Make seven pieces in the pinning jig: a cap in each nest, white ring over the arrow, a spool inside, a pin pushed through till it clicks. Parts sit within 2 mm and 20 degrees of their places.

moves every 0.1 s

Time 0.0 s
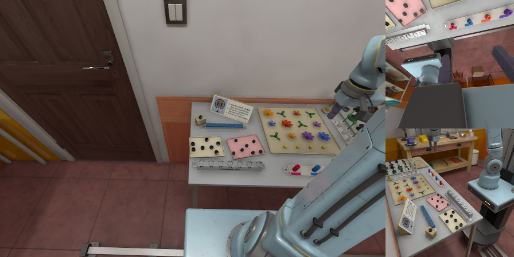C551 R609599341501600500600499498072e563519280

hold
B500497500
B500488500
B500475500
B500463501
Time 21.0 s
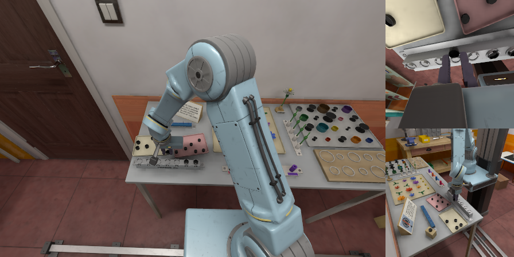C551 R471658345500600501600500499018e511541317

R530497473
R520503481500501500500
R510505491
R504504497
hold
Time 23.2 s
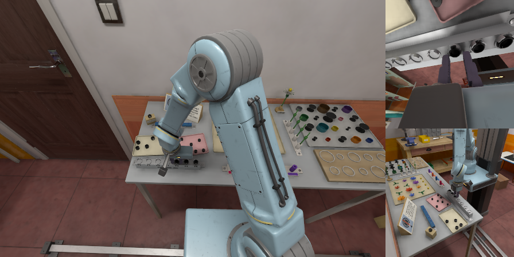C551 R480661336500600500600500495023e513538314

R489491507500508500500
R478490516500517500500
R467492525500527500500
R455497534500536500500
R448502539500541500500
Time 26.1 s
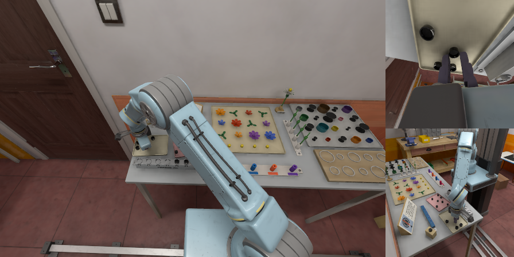C551 R443670364500600500548500412018e485564321

R504485496500496500500e509488499
R508481492500491500500
R517477484500482500500
R525478474500473500500
R535482466500464500500
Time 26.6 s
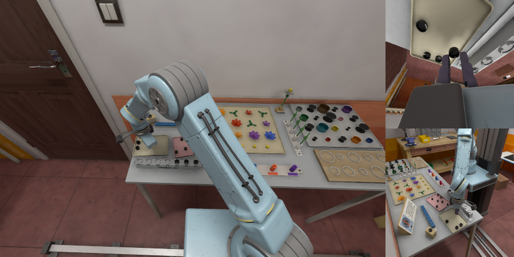C551 R448661358500600501565501424018e494552317

R539487461500458500500
R538493462500459499500
R534499466500463499500
R526503475500473500500
R517504483499483500500
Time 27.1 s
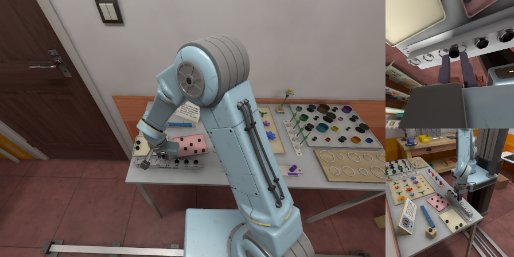C551 R469657338499600501599501489018e508539312

R508504491499491499500
R503504497
hold
hold
hold
R500501501
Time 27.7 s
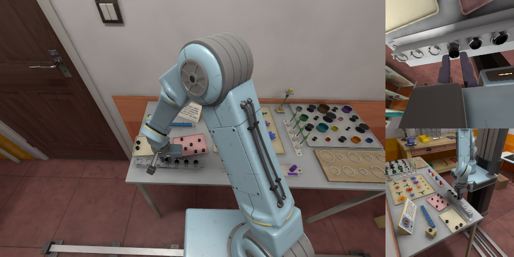C551 R471658336500600500600500497018e509539312

R500502500
R500503500
R500504500
R500506500501501500500
R500506500
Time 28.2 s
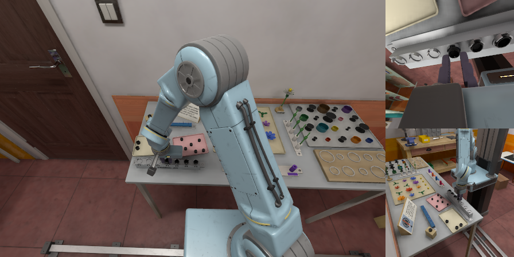C551 R471661336500600501600500496018e507540313

R500504500
R500503500500500500505
hold
R500501500
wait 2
R499499500
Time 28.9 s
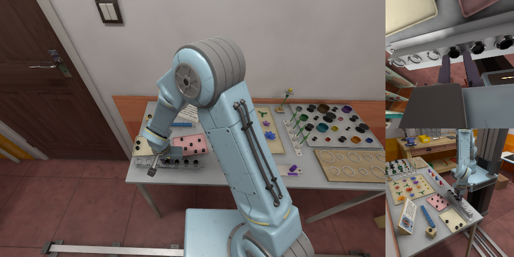C551 R471662336500600501600500496023e506541313

R499498500500499500500
R497494503500498500500
R494491509500496500500
R488490520500490501500
R482492531499484500500
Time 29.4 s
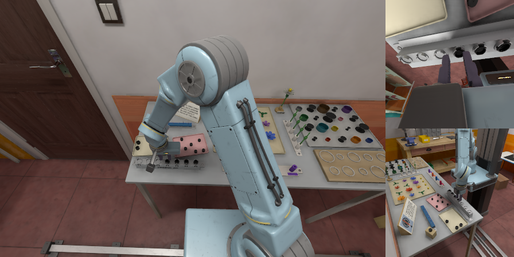C551 R469659339500600501600500501023e508541315

R475497543499478500500
R470503550500475500500
R470510551500475500500
R473516545500477500500
R479519534501482501500
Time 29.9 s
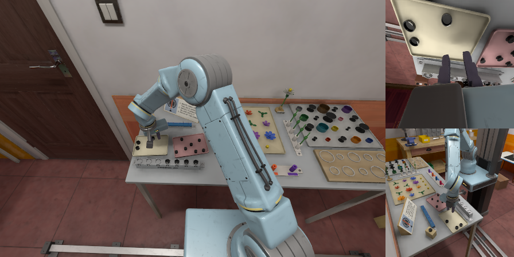C551 R453661365500600500589500546023e505558330

R486519523501488501500
R493515511501494500500e497519511
R498511503500498500500e499511506
R500506500e499504502
hold
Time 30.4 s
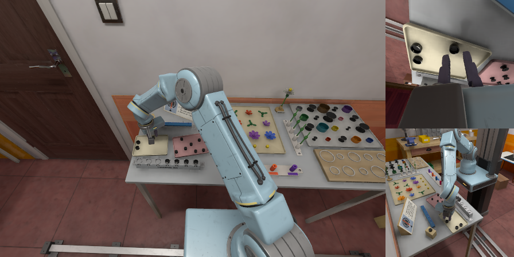C551 R450668371500600500583500556023e503567336

hold
hold
R500502500
R500504500501500500500
R500505500
R500505500
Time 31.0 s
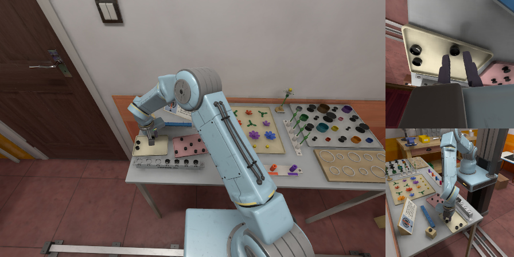C551 R449669371500600501583500556023e502567336

R500504500
R500503500500500500494
hold
hold
hold
R500499500
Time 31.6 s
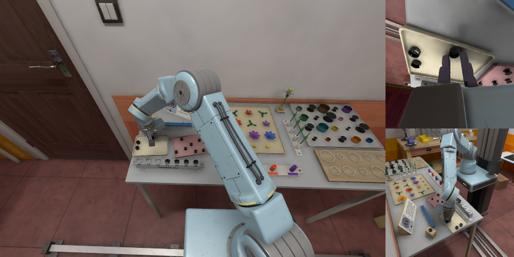C551 R449670371500600501583500556018e502568336

R500495500
R500489499500501500500
R502482492500504500500
R505477482500509500500
R511476467500517500500
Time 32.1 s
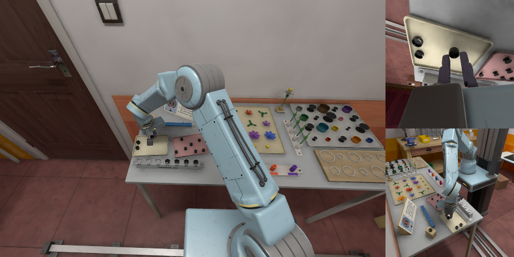C551 R451663368500600501587500550018e504561332

R516478453500524500500
R518484445499528500500
R518492444499528500500
R516499453500524500500
R511503467500517500500
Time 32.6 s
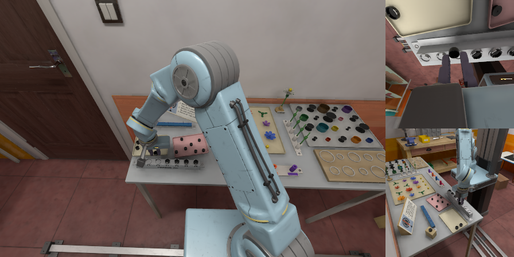C551 R460656341499600501600501505018e505543315

R505505484499509499500
R502504494
hold
R500501500
hold
hold
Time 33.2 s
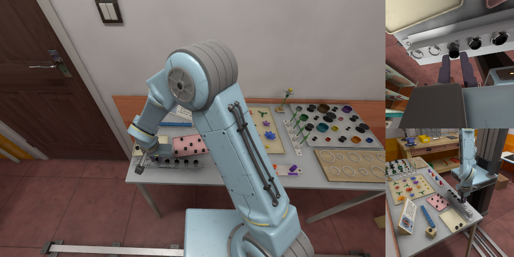C551 R461658336500600501600500497018e503542312

R500501500
R500502500500499501500
R500503500
R500504500
R500505500
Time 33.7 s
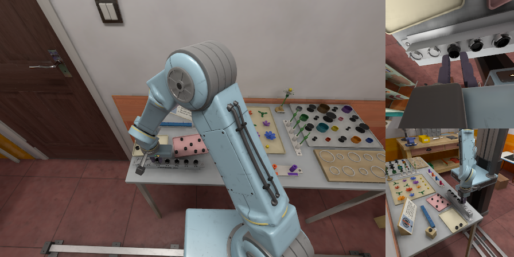C551 R461659336499600500600501498018e503542313

R500506500
R500505500
R500504500500500500505
hold
R500500500
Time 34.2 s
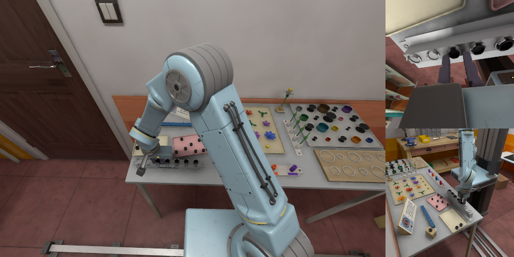C551 R461662336499600500600501498023e502544314

R499499500
R499497500500499500500
R498494501500496500500
R497491504500492500500
R494491508500483500500e509501508
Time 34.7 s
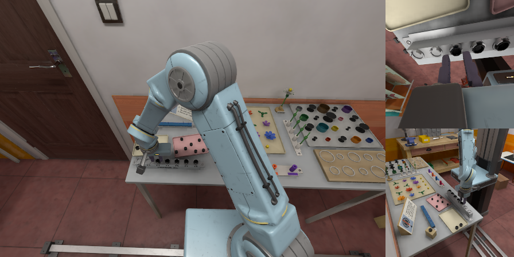C551 R460659338499600500600501507023e503543314

R491492512500473500500
R488494516500463500500
R486497518500456500500
R485500520500452500500
R485501521500452500500
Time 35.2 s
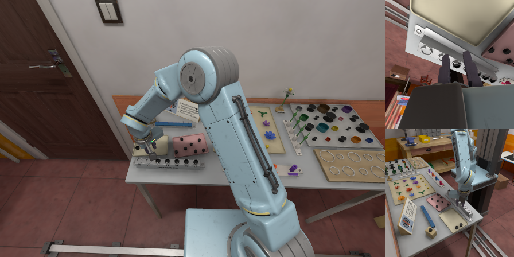C551 R453657347500600500566500575023e507549323

R485500520500452500500
R486500519500454500500
R486500520501454501500
R485501520500453501500
R486502519500454500500
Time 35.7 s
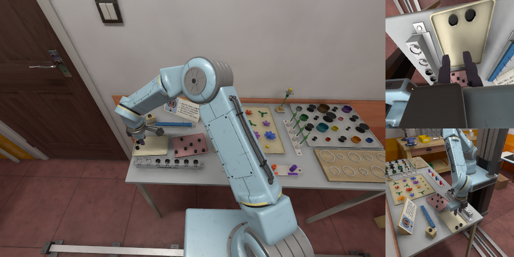C551 R445656357500600500493500600023e508559333

R486503519500455500500e501524518
R487507518501457501500e500526518
R488513518501459501500
R489518514500465500500
R492520510500475500500
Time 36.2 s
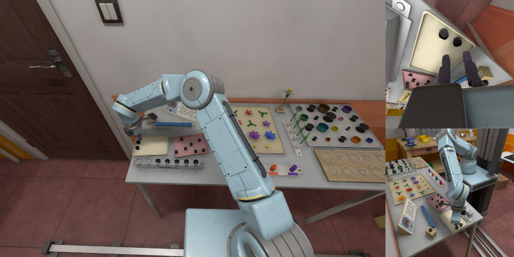C551 R439662366500600500425500567023e506573341

R496517506500486500500
R498513502500494500500
R499508501
hold
hold
hold
